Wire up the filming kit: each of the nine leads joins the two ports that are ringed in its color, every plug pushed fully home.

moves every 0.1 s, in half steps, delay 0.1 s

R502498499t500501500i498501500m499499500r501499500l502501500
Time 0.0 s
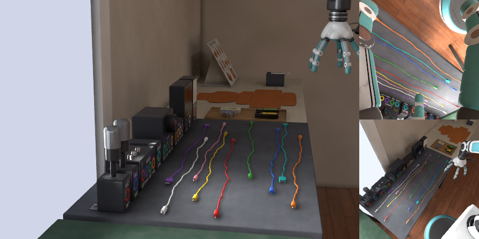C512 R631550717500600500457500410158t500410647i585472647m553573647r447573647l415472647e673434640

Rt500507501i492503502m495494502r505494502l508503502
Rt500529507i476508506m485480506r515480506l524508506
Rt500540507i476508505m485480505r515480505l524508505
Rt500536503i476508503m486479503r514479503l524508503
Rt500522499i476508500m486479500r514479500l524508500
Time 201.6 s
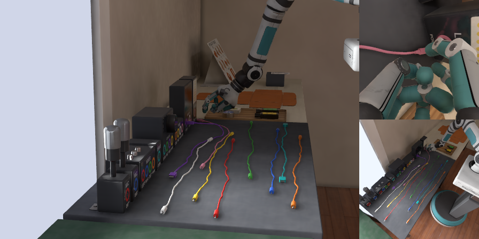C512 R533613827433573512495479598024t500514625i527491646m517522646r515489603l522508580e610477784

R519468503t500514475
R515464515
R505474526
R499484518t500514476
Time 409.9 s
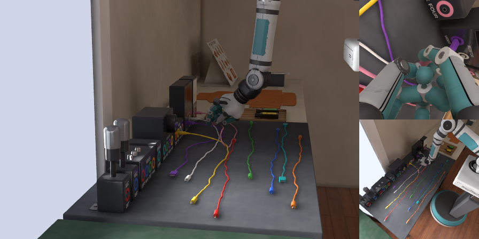C512 R532608756440572535528478593015t500513626i513493647m507514647r514490604l522508581e590463731

R477500506500464498500
R475502507500466498500
R471506506498468498500
R467514506498478498500
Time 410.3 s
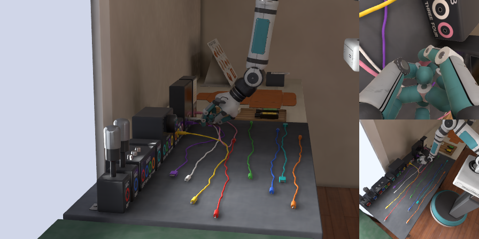C512 R525609756434574516500479598015t500513625i513493647m507514647r515490604l522508581e591464741

R467520508500490500500
R480514504
hold
hold
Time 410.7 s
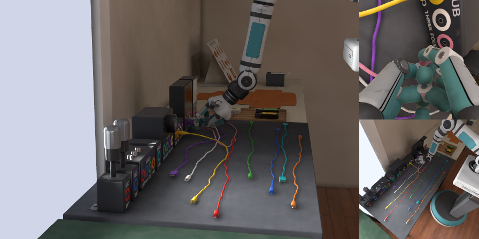C512 R521612757434574513495479598015t500513626i513493647m507514647r515490604l522508581e590468743

hold
R489500504500500498500
R475502507
R471504508499500496500
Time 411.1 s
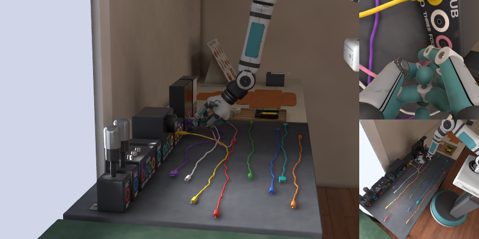C512 R518613758434574513495479598015t500513625i513493647m507514647r515490604l522508581e590469743

R473504507
R481500506
R490498502
R494498501
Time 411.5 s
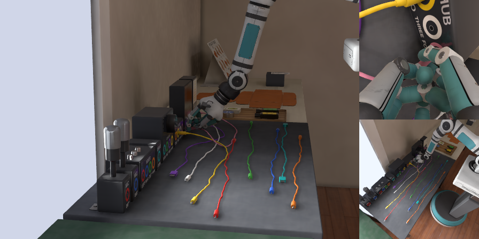C512 R513613759436575513495479598015t500513626i513493647m507514647r515490604l522508581e589471743

R496498503
R496496501
hold
R498498502
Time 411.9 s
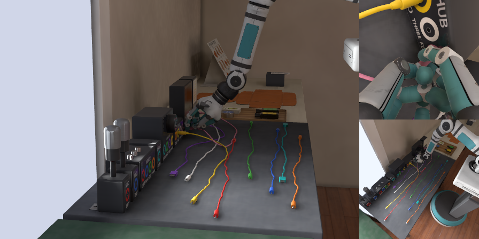C512 R512613759435575513495479598015t500513625i513493647m507514647r515489604l522508581e589471743

R499500504
R497500505
R494496503
R490494502
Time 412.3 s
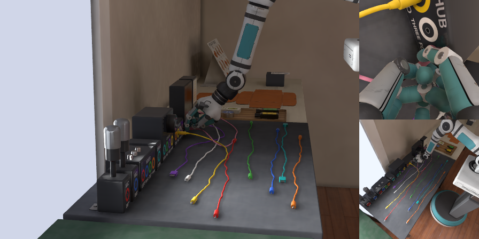C512 R512614759436575512495479598014t500513625i512492646m506513647r515489604l522508581e589471743

R486494503
hold
hold
R492496501
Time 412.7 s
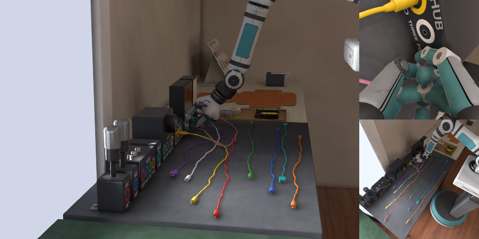C512 R511613759436576512495479598014t500514625i509492645m503512645r515489604l522508580e589471743

hold
hold
R491496504
R486496503
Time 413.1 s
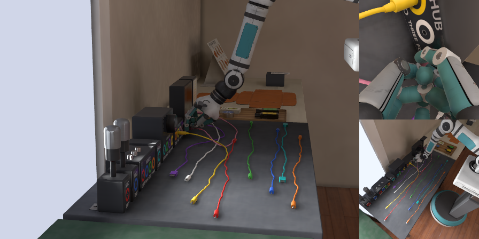C512 R510613759436576512495479598014t500514625i508492644m502512645r515489603l522508580e589471743

hold
hold
Rt500514476i513508505m514498503
Rt500514475i519511506m519498504
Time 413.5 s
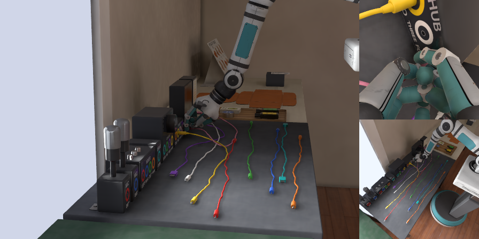C512 R510613759436576513495479598014t500514625i507492644m501512645r515489603l522508580e589472742

Ri523510507m521500505
R492498501i519512504m519497502
R484494503t500514477i514513502m516494501
Ri510514501m513491499
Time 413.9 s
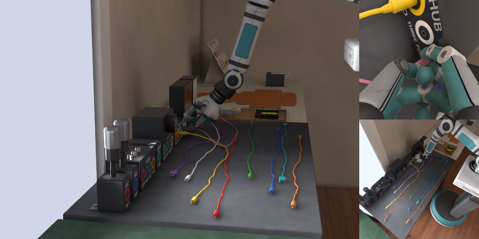C512 R510613759436576512495480598018t500514624i518494648m511515648r515489603l522508580e588472742

Ri506515499m510488498
Rt500514476i502516498m508486497
Rt500514475i499517497m507484495
Ri497518496m506483494
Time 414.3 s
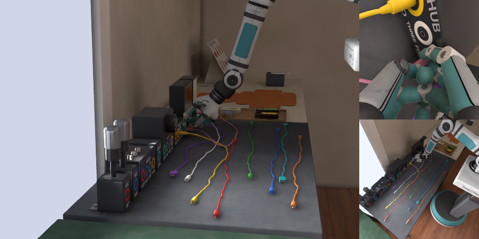C512 R510613759436576512495479598016t500514625i515494647m509513648r515489603l522508580e588472742

R494496501i496518495m506482493
R502496502t500514477i496518495m506481494
Ri495518494m505481493
Ri494518492m505480492
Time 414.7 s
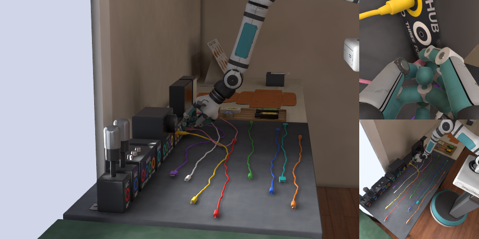C512 R510613759436575512495479598016t500514624i515494648m508513648r515489603l522508580e589471742

R500496500t500514476i492519491m504480491
hold
hold
Ri506498500m505507500
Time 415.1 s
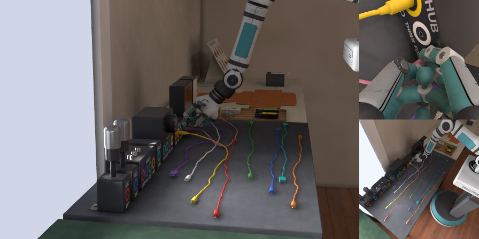C512 R509612759436575513495479598015t500514624i514494647m508512647r515489603l522508580e589471742

Rt500514477i509497500m506508500
Ri511497500m506508499
R500498502i513497502m508510501
Rt500514476i512497504m509510503
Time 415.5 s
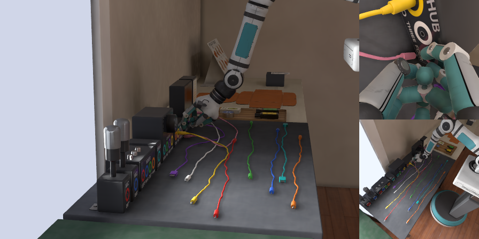C512 R510613759436575512495479598019t500514625i519492646m511517645r515489603l522508580e589471742

Ri508499504m509509505
hold
hold
hold
R506490499
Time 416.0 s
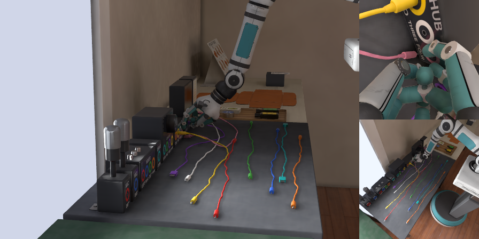C512 R511613759436575513495479598023t500514624i522491648m513521647r515489603l522508580e589471742

R519486494498504500500
R526486487498514498500i492503499m496493500
R527490483500522498500i491503498m492489498
R526492477502528498500i494502498m494492498
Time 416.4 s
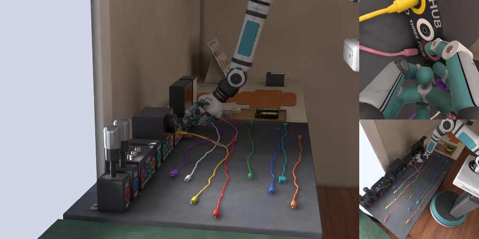C512 R514610757437576516502480598024t500514625i522492649m515522649r515489603l522508580e589467739

R524494477500530498500i500500498m499498498
R520492478500530498500t500514477i502500499m501502499
R519492482500528498500
R516494487500522500500m501501500
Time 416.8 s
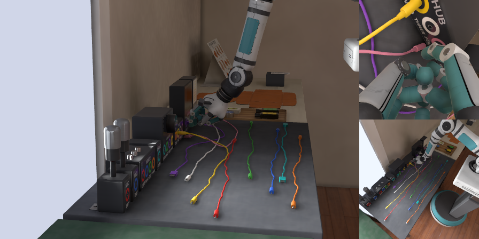C512 R518609753442576528520480596020t500514624i519493647m512517647r515489602l522508579e589466732

R511496492500514500500i501500500
R507498495500508500500t500514476m501500500
hold
hold
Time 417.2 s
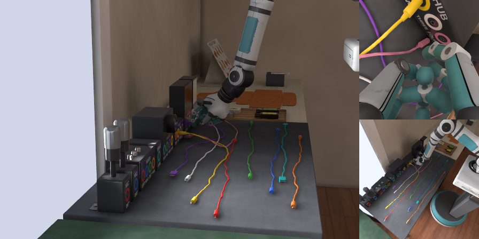C512 R521609750446577535531480593021t500514624i521493647m513518647r515489602l522508579e589465727

Rt500513478
R500500502
R493508505503502504500
R485520507506506509500t500513477
R479532506509510515500t500513476
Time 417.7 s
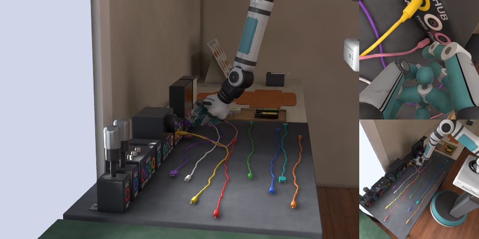C512 R519610751445575537533479592021t500515624i521493647m513518647r515489602l522508579e588468727

R477538506511510516500
R483538505509508513500
R491532506
R496528503503502504500
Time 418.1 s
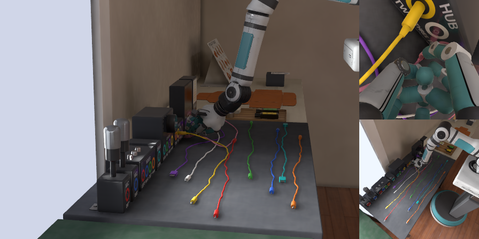C512 R514618752441567545541477588021t500514623i521493647m513518647r516489602l522508579e584480724

R502524502
R515514501500494500500
R523502504500490500500
R529498505500488500500
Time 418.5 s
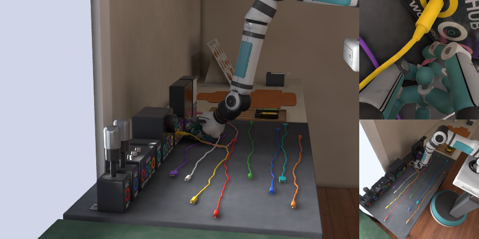C512 R516623753440566544539477589021t500514624i521493647m513518647r516489602l522508579e583483725

R529500505498488500500
R529500505500488500500
R527496503500488500500
R519486503498492498500
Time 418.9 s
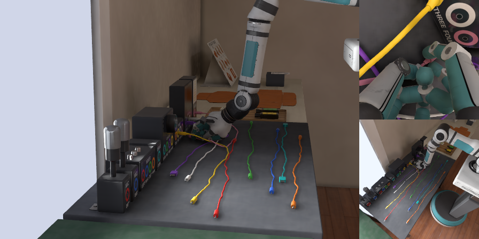C512 R521623753437567539532477592022t500515623i521493647m513518647r516488602l522508579e583482728

R511474502497496496500
R506466501497500494500
R504468499497500494500
R502480502
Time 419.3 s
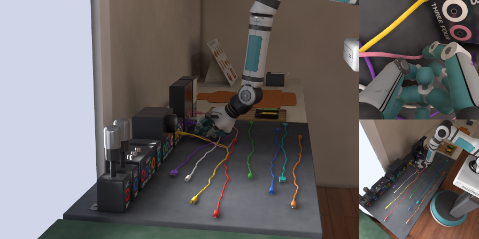C512 R523617753437569536528478593022t500514623i521493647m513518647r516488602l522508579e586474729

R502492502
hold
hold
R497494505498506498500
